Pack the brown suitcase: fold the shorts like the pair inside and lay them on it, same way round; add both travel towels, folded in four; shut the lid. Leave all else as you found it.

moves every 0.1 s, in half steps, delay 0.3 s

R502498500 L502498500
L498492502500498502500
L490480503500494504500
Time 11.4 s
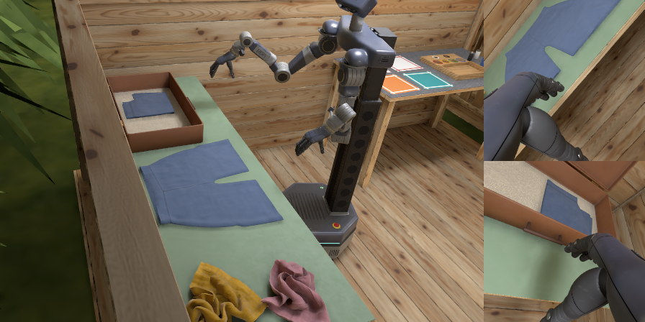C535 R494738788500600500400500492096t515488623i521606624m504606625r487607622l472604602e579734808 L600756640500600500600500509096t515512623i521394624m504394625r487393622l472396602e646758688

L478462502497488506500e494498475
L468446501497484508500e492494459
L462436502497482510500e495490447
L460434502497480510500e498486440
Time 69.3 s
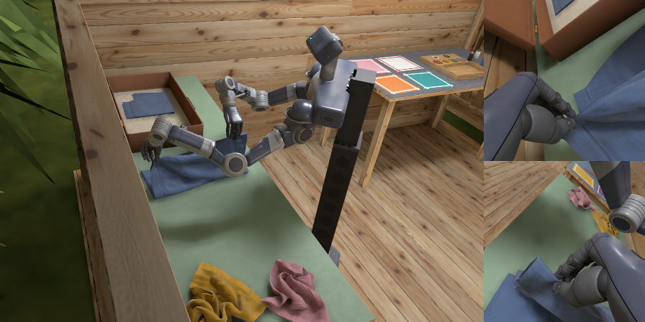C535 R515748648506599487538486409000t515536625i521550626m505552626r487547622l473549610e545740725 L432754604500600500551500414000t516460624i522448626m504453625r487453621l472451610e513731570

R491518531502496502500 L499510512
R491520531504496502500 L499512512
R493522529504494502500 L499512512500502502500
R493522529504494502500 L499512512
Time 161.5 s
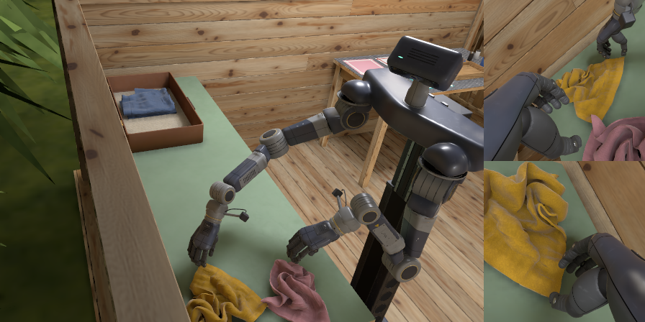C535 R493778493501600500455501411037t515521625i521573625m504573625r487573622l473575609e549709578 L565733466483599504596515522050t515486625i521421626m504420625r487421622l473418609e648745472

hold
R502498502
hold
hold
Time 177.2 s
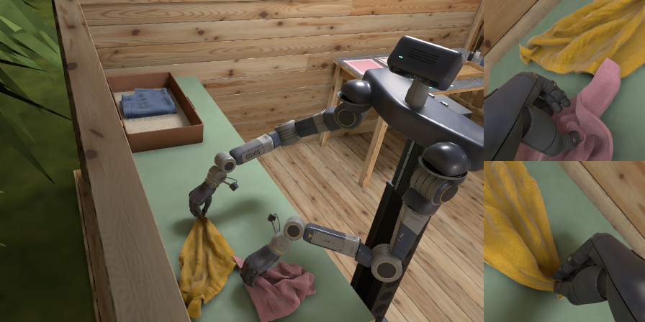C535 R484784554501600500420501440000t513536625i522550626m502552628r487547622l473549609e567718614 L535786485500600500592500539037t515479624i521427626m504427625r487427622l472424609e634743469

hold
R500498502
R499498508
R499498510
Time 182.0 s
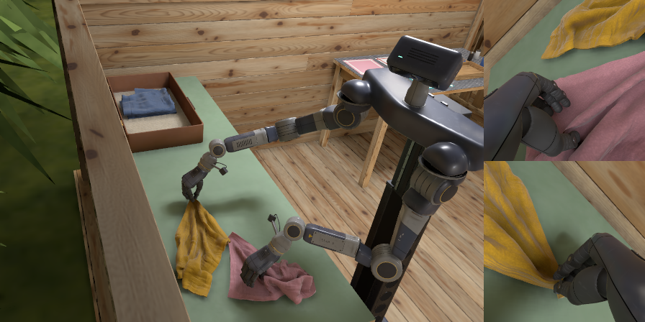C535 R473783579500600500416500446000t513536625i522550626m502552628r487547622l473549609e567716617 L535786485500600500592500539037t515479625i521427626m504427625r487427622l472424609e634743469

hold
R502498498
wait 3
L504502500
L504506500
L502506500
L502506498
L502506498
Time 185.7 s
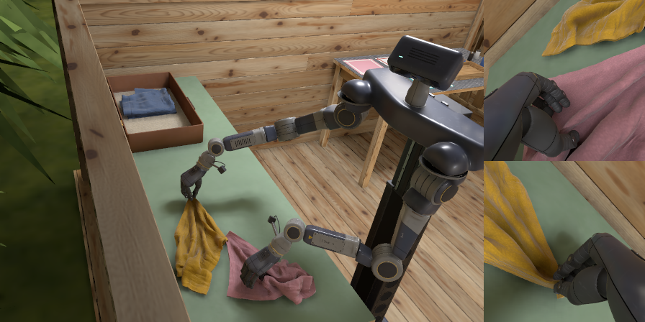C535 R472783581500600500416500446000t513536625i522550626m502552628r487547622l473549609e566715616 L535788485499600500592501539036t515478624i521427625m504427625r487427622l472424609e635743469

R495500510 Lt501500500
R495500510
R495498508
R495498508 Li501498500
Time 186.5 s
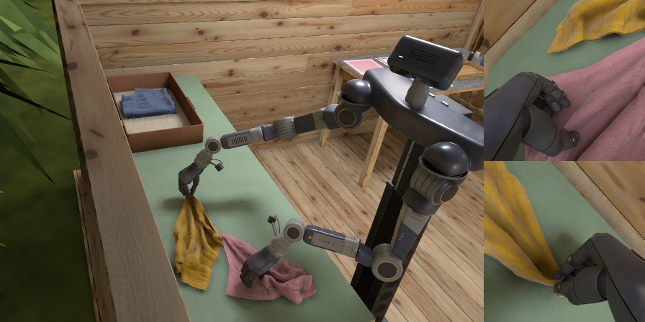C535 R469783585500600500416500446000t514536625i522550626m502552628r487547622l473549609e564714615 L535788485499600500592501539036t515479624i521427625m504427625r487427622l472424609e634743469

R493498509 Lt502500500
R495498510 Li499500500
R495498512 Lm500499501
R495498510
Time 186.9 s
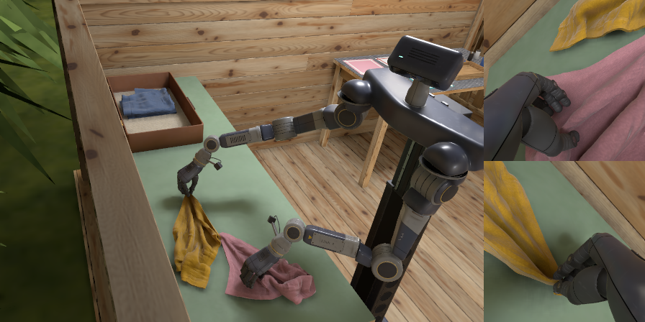C535 R468783587500600500416500446000t514536625i522550626m502552628r487547622l473549609e562713614 L535788486499600500592501538037t515479624i522426626m504427625r487427622l472424609e634743469

R495498508 Lt502501500
Li499500500
R499496506502500500500
Li499501500
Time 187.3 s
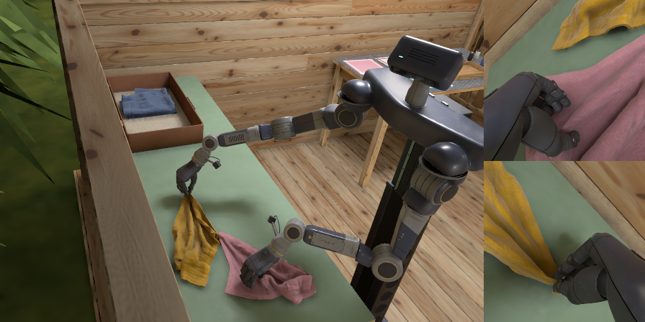C535 R467783589500600500416500446000t515537625i522550626m502551627r487547622l473549609e561713613 L535788486499600500592501538037t515479624i521426626m504427626r487427622l472424609e635743469

R500498504
Lm499499500
R500498504
Lt501500501
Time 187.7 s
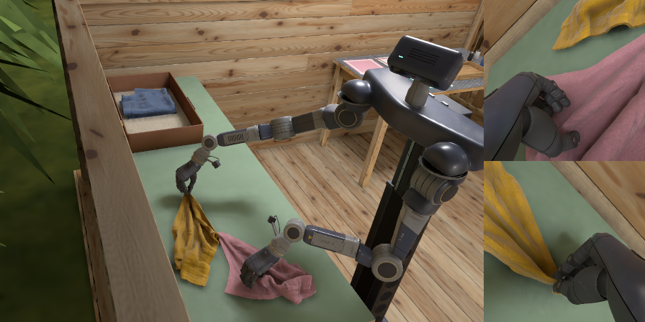C535 R466783589500600500416500446000t515537625i522551626m502551627r487547622l473549609e561712613 L535788486499600500592501538037t515479624i521426626m504427626r487427622l472424609e635743469

Li499501500
Li499502500
L506512497500498498500
R499498506502502500500 Lt501501500
R497498508502504500500 Li500501500
R497498510500506500500 Lm500499501
R497498512500508502500
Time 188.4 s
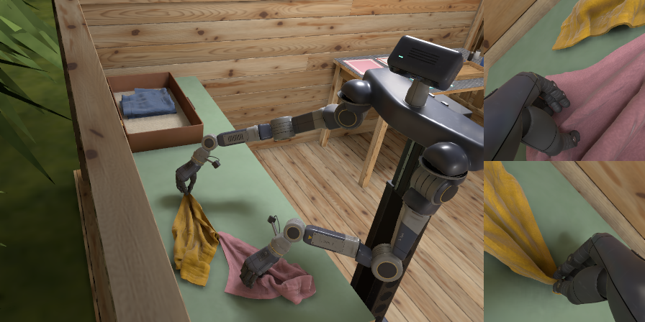C535 R466783589500600500416500446000t515537625i522551626m502551627r487547622l473549609e561712613 L535788486499600500592501538037t515479625i520427626m504427625r487427622l472424609e634743469

R495496512502508502500
R495498512502506500500m503483490
R495498512502506500500 Li500501499
R495496512502506502500
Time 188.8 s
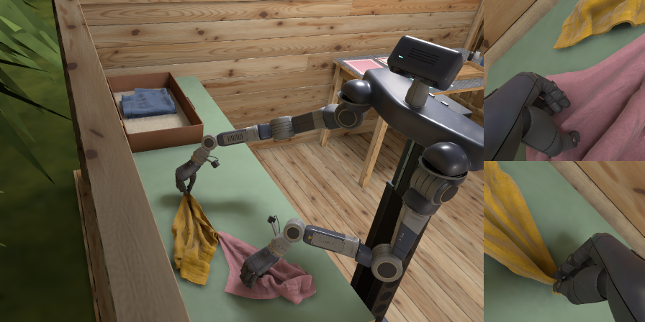C535 R465783590500600500414500450000t515537625i522551626m502550627r487547622l473549609e561712613 L535788486499600500592501538037t515479624i521427626m504427625r487427622l472424609e634743469

R495496514502508502500
R497498514502508500500 Lt500501500
R497498514502506500500
R495496514502506502500
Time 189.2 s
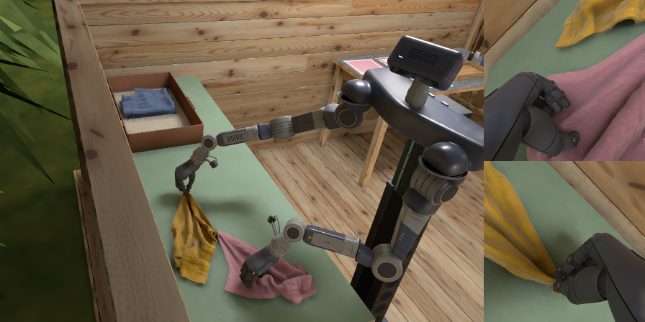C535 R464783592501600500412500453000t515537625i522551626m504551627r487547622l473549609e560712613 L535788486499600500592501538036t515479624i521428625m504427625r487427622l472424609e634743469

R495496514502508502500 Lm499499500
R495496514502508502500 Li501500501
R494496516502508502500
R494496516502508502500
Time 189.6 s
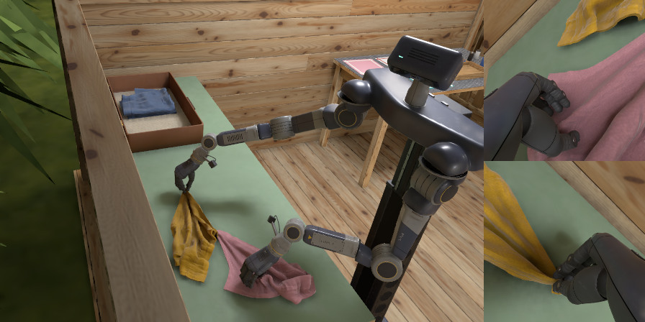C535 R464783593501600500409501458000t515537625i522551626m504551627r487547622l473549609e560712613 L535788486499600500592501538036t515479624i521428625m504427625r487427622l472424609e634743469

R494496516502506500500e494490501
R494496516502506500500e492488501 Lt499502500i499500500
R494496516502508502500
R494496516502508502500 Lt498502501
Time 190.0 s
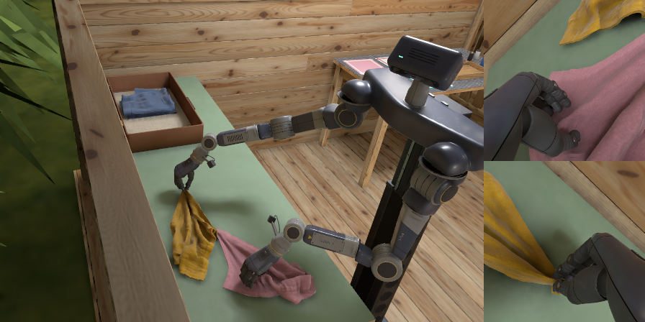C535 R463784595500600500407500462000t515537625i522551626m504551627r487547622l473549609e560711613 L535788486499600501592501538036t516479624i522428626m504427625r487427622l472424609e634743469

R504498498500500500500 L509514493i499500500
R505496494502498500500 Li498500500
Lt497503500
Li499500500
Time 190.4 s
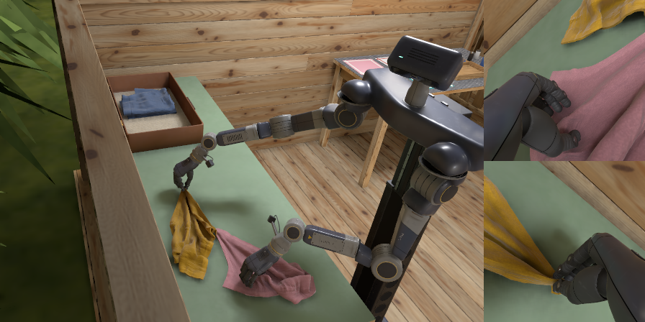C535 R462784596501600499406501466000t515537625i522551626m504551627r487547622l473549609e560710613 L535788486499600501592501538036t517479624i522428626m504427625r487427622l472424609e634743469

Lm499500501
Lt496503500
R502496504502502502500 L509512493t496503500
R504496500 L509500493i500499500
R507496495502498502500 L509484495
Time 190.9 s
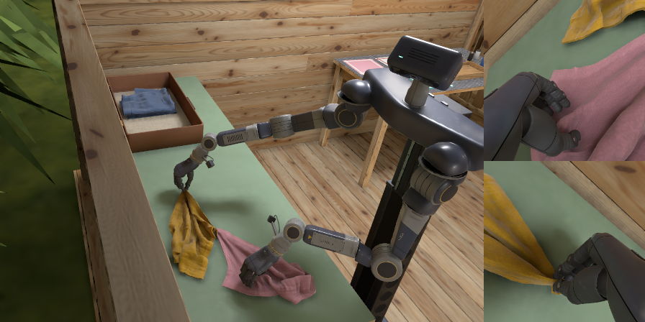C535 R463783595501600500406501465000t515537625i522551626m504551627r487547622l473549609e560710614 L535788486499600501592501538036t516479624i520428626m504427625r487427622l472424609e634743469

R511494487502492502500 L506460499498498498500t497502500
R516496479500488502500 L504444504498500498500t499500500m501500500
R516496481500490502500 L501448510500504498500t502499500m501501499
R513496485500494502500 L496458518500506498500t502498500
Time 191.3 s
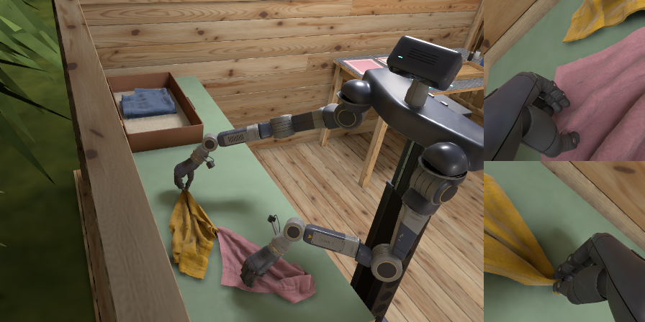C535 R463783595500600501406500465000t515537625i522551626m504551627r487547622l473549609e561711615 L535787486500600500592500539039t514481624i520427626m503427626r487427622l472424609e635743469

R511498487500496500500 L491466533500510500500t502498500
R509498489 L483470549500512500500
R509498491500498500500 L478474558500512500500
R509498493500496500500 L476478564500512500500
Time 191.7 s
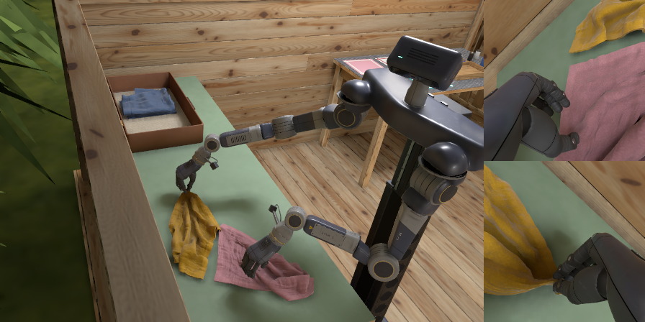C535 R465783591499600501409499459000t515537625i522551626m504551627r487547622l473549609e563712616 L535776488501600500593499537038t514480624i520427626m504427625r487427622l472424609e631742469

R509496493 L477486566500512500500
R509496495500498500500 L478490562500514500500
R509498495 L478496558502516500500
R507498495 L479500554502518502500
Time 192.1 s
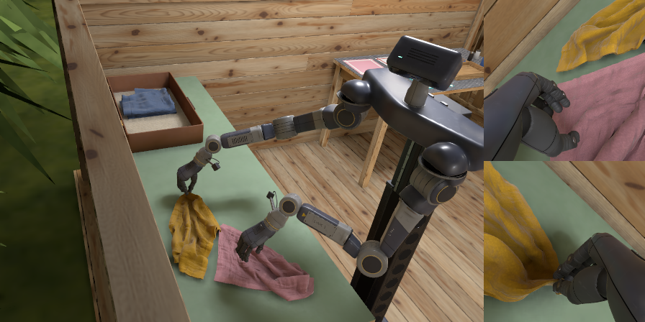C535 R467783589499600501410499457000t515537625i522551626m504551627r487547622l473549609e564713617 L530771500502600499596499528037t515479624i520427626m504428625r487427622l472424609e621738469

R505496494500498500500 L479502552500520502500e465478511
R504496496 L477504554500520500500e463476512
R504498496 L475510554502518500500e464478519
R504498496500498500500 L477512552502518502500
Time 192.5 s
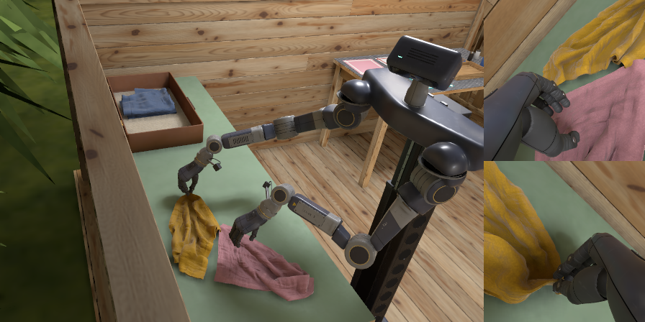C535 R468783588499600501410499456000t515537625i522551626m504551627r487547622l473549609e565713617 L525770514501600499599499516037t515479624i520427626m504428625r487427622l472424609e613734473

L482510540500514502500
R504496498 L489508527500510500500
L495504514
R504498498
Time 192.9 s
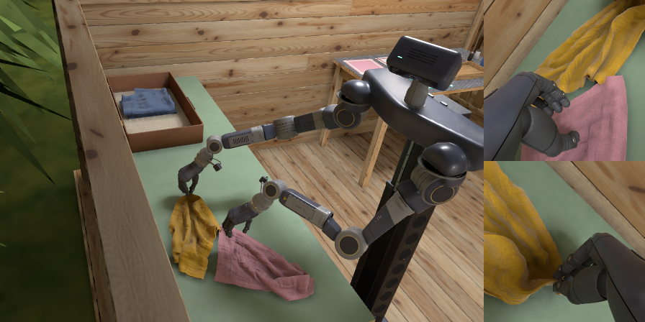C535 R468783588499600501411500455000t515537625i522551626m504551627r487547622l473549609e565714617 L519772526501600499600499502037t515479624i520427626m504428625r487427622l472424609e605729476

hold
hold
hold
hold
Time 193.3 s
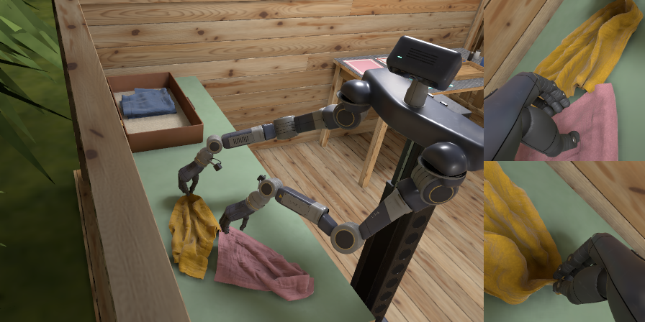C535 R468783588499600501411500454000t515537625i522551626m504551627r487547622l473549609e565714617 L517773530502600499600498497037t515479624i520427626m504428625r487427622l472424609e603727479

L502500498500496502500t500507500i501493500m500492500r500492500l500493500
L502502496500490502500
L502508496502482500500t500506500r500494500
L503512494502476500500i500498500
L503514494500474502500
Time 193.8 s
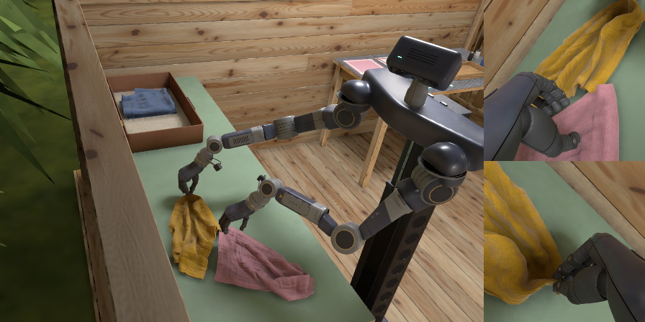C535 R468783588499600500411500454000t515537625i522551626m504551627r487547622l473549609e565714617 L516773530501600499600499500044t515482624i521423626m504423625r487423622l472421610e603728479

L501516494500474502500
L500516496500474502500
L500518496500476502500
L500520496500476502500
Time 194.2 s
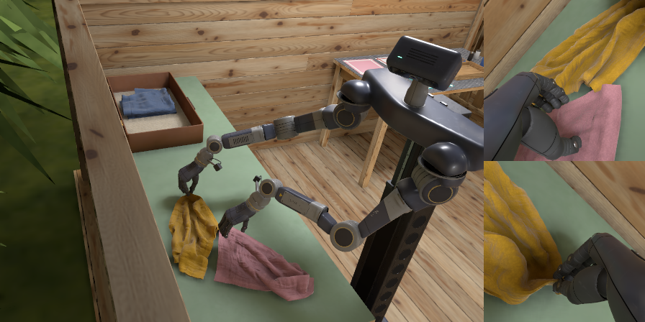C535 R468783588499600500411500454000t515537625i522551626m504551627r487547622l473549609e565714617 L516777529500600500598500520051t515486624i521420626m504420625r487419622l472418610e603727482

L501520494500476500500
L502522496500476500500
L502524496500478500500
L502520498500484500500
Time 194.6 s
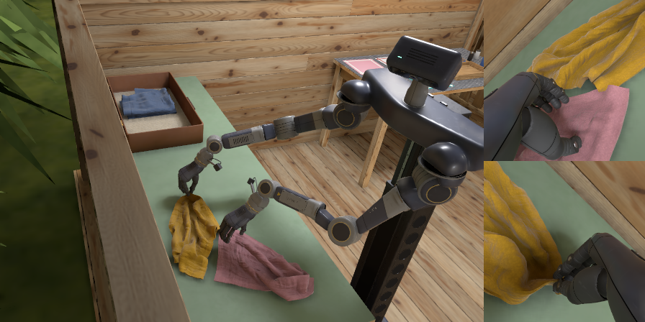C535 R468783588499600501411500454000t515537625i522551626m504551627r487547622l473549609e565714617 L516781528499600500593501536051t515486624i521420626m504420625r487419622l472418610e602727486

L502514498500490502500
L502506498500494502500
hold
hold
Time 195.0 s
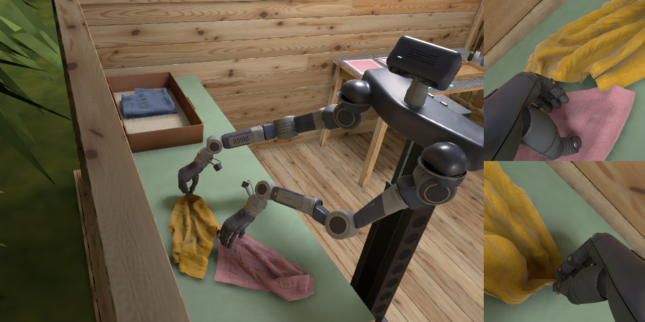C535 R468783588499600500411500454000t515537625i522551626m504551627r487547622l473549609e565714617 L516786528499600499587501550051t515486624i521420626m504420625r487419622l472418610e601725491

L504500498
hold
L502500498
L502502498
hold
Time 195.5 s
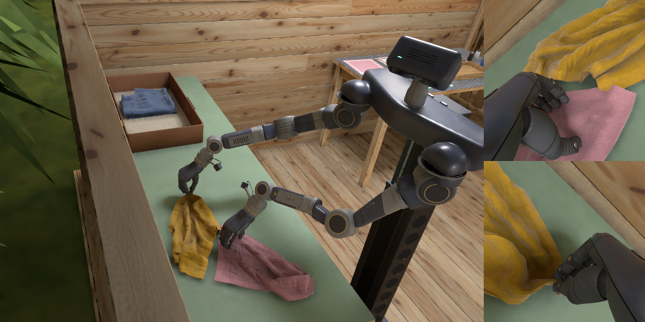C535 R468783588499600500411500454000t515537625i522551626m504551627r487547622l473549609e565714617 L516787528499600499586501551051t515486624i521420626m504420625r487419622l472418610e601724491

L504502500
L502502500
L502502498
L502502498
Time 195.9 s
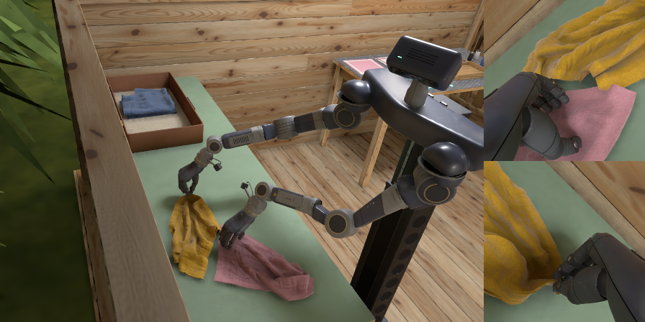C535 R468783588499600500411500454000t515537625i522551626m504551627r487547622l473549609e565714617 L516787527499600499586501551051t515486624i521420626m504420625r487419622l472418610e601724491

L502504498
hold
L504504498t501500500
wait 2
Lm500500501
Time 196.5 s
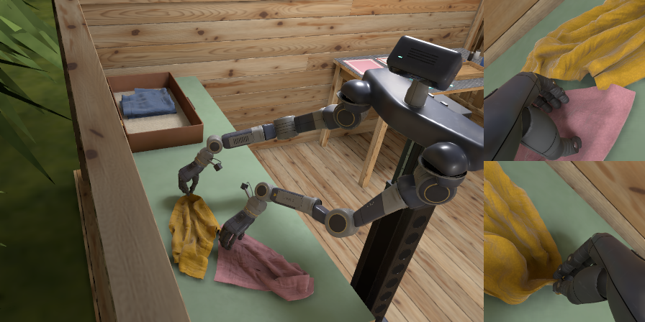C535 R468783587499600500411500454000t515537625i522551626m504551627r487547622l473549609e565714617 L516788528499600499586501551052t514487624i521420626m504420625r487419622l472418610e600724492

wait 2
Lt501495500i500505500m500505500r500505500l500504500
hold
Li500505500m500506500r500505500l500504500
L504506498t500495500i500505500m500505500r500505500l500504500
Li500506500m500505500r500505500l500504500
Li500506500m500505500r500505500l500504500
Lt501495500i500506500m500505500r500505500l500504500
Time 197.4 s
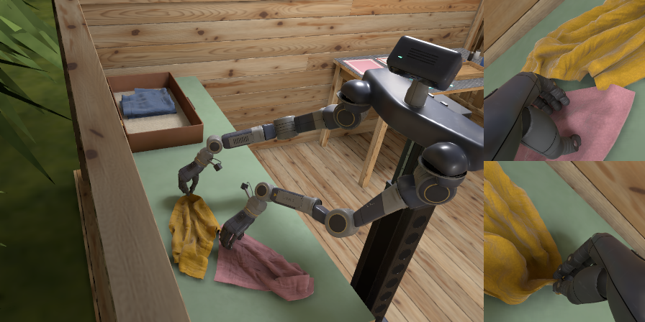C535 R468783588499600500411500454000t515537625i522551626m504551627r487547622l473549609e565714617 L516788528499600499586501551045t515484624i521424626m504424625r487424622l472422609e600724492

Li500506500m500505500r500505500l500504500
L504504496t501495500i500506500m500505500r500505500l500505500
Lt500494500i500507500m500505500r500505500l500505500
Li500507500m500505500r500505500l500505500
